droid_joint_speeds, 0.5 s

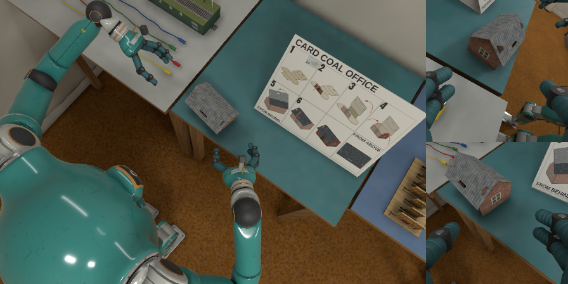R joints 24 38 6 141 -122 82 -87, 428 -163 122, 59 57 -57, 68 -73 -3, 87, tips 0 -53 145, 12 52 146, -12 51 146. L joints 45 49 -1 99 -79 88 -112, 492 188 139, 9 -81 -58, -87 -35 36, 102, tips 0 60 146, 12 -59 146, -12 -58 147. Torso joints 454. Base. Camera 192 -262 1040, 23 17 -96, 62 -78 1

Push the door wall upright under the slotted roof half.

done
